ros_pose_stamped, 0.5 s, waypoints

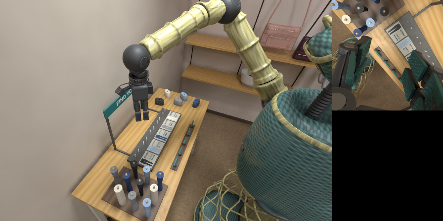R 659 119 491, 0 -1 -100, 54 -84 1, 58. Camera 413 579 963, 21 -71 -67, -95 -32 4
pose: {position: {x: 0.6593, y: 0.1191, z: 0.4911}, orientation: {x: 0.959, y: 0.283, z: 0.001, w: 0.003}}
gripper: {position: 0.0580}

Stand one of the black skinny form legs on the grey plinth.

pose: {position: {x: 0.6781, y: 0.1525, z: 0.3301}, orientation: {x: 0.827, y: 0.562, z: 0.000, w: 0.002}}
gripper: {position: 0.0556}
